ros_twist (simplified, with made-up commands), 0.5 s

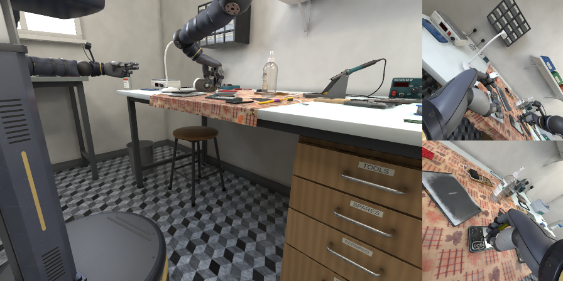R 547 -187 818, 11 -11 -99, 69 -71 15, 1, tips 18 38 124, 25 57 126, 6 52 124, -10 43 56, -22 41 51. L 471 229 904, 29 -96 0, -96 -29 0, 35, tips 15 -22 124, 24 -72 125, 6 -72 125, -10 -40 66, -22 -39 59. Base. Camera -283 -670 856, 82 49 -29, 52 -86 0

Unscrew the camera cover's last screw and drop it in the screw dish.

right_twist: {linear: {x: 0.001, y: 0.000, z: 0.008}, angular: {x: 0.00, y: 0.00, z: 0.00}}
right_gripper: {position: 0.000}
right_thumb: {thumb_x: -0.002, thumb_y: -0.016, thumb_z: 0.005}
right_index: {index_x: 0.000, index_y: 0.008, index_z: 0.004}
right_middle: {middle_x: 0.000, middle_y: 0.006, middle_z: 0.002}
right_ring: {ring_x: 0.000, ring_y: 0.000, ring_z: 0.000}
right_little: {little_x: 0.000, little_y: 0.000, little_z: 0.000}
left_twist: {linear: {x: 0.000, y: 0.000, z: 0.000}, angular: {x: 0.00, y: 0.00, z: 0.00}}
left_gripper: {position: 0.035}
left_thumb: {thumb_x: 0.000, thumb_y: 0.000, thumb_z: 0.000}
left_index: {index_x: 0.000, index_y: 0.000, index_z: 0.000}
left_middle: {middle_x: 0.000, middle_y: 0.000, middle_z: 0.000}
left_ring: {ring_x: 0.000, ring_y: 0.000, ring_z: 0.000}
left_little: {little_x: 0.000, little_y: 0.000, little_z: 0.000}
cmd_vel: {linear: {x: 0.000, y: 0.000}, angular: {z: 0.000}}
